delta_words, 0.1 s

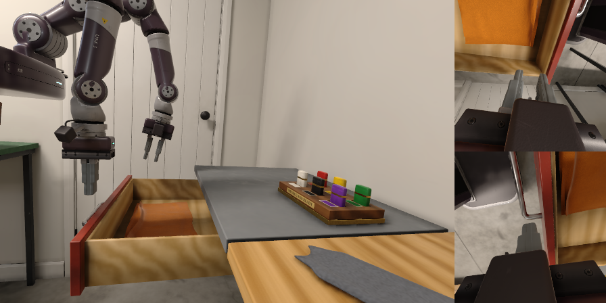R -307 172 520, 1 100 0, 97 -1 25, 0. L -251 129 774, -21 98 -5, -94 -22 -25, 24. Base. Camera 978, 1 12 99, 100 -7 0

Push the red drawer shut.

R left 40 down 25 near 3 tipaway 0 L right 10 up 19 away 23 tipaway 0
